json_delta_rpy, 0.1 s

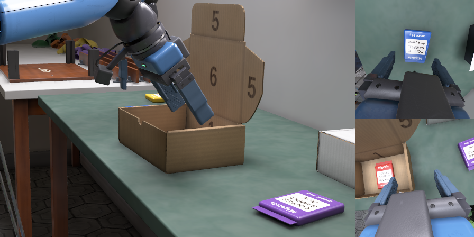R 403 -129 118, 57 4 -82, 5 -100 -1, 94. L 503 369 82, 0 -1 -100, 100 -9 0, 94. Base. Camera 9 -995 300, 39 90 -21, 92 -39 2

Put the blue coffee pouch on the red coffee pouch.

{"left": {"position": {"x": 0.8, "y": 0.9, "z": 0.1}, "rotation": {"roll": -0.4, "pitch": 0.1, "yaw": 0.9}}}
